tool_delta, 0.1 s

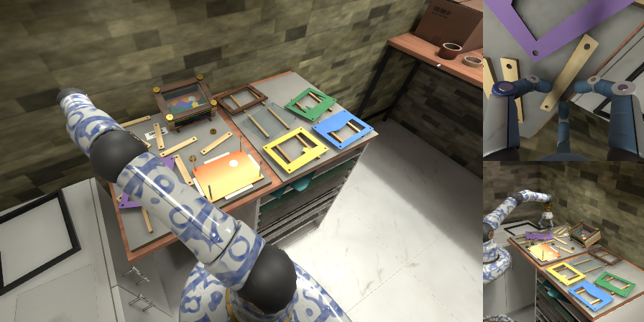R -438 628 515, 0 100 0, -82 0 -57, 37, tips 0 -27 133, 23 13 132, -23 13 132. Base. Camera 663, 0 77 64, 100 0 0

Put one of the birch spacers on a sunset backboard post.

R500500511500500500501t500500500i500500500m500500500
